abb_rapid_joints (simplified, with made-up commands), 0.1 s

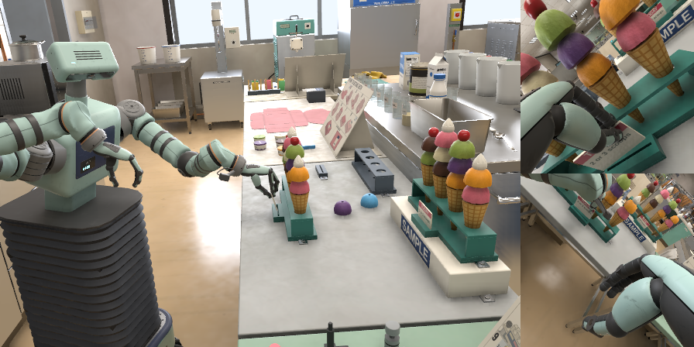R joints 74 103 -30 141 117 -82 72, 413 -231 1006, 0 0 -100, 94 34 0, 37, tips 13 14 105, 17 64 106, 3 64 105. L joints 74 5 -25 71 15 -107 99, 711 35 885, 37 7 -93, -82 -44 -36, 0, tips 13 -32 104, 17 -42 105, 3 -44 104. Torso joints 146. Base. Camera 1100 -1087 1398, -33 88 -35, 94 33 -6
T_ROB_R: MoveAbsJ [74.0,103.0,-30.0,140.7,117.0,-81.6,71.5], v10, fine, tool0;
T_ROB_R: g_MoveTo 37.3;
T_ROB_R: Set_thumb [13.3,14.3,105.0];
T_ROB_R: Set_index [17.4,63.9,106.0];
T_ROB_R: Set_middle [3.2,64.4,105.5];
T_ROB_L: MoveAbsJ [73.8,4.8,-25.1,70.7,14.6,-106.9,98.5], v10, fine, tool0;
T_ROB_L: g_MoveTo 0.0;
T_ROB_L: Set_thumb [13.0,-32.4,103.8];
T_ROB_L: Set_index [17.3,-41.9,105.4];
T_ROB_L: Set_middle [3.5,-43.5,104.5];
Set_torso [145.7];
Set_base [0.0,0.0,0.0];

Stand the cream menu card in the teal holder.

T_ROB_R: g_MoveTo 37.5;
T_ROB_R: Set_thumb [13.3,14.4,105.0];
T_ROB_R: Set_middle [3.2,64.7,105.4];
T_ROB_L: MoveAbsJ [73.5,5.2,-25.3,71.1,14.7,-106.3,98.1], v20, fine, tool0;
T_ROB_L: g_MoveTo 0.1;
T_ROB_L: Set_thumb [16.4,-51.3,95.8];
T_ROB_L: Set_index [16.2,-27.7,99.3];
T_ROB_L: Set_middle [3.9,-37.8,101.4];
Set_base [-0.1,0.1,0.0];
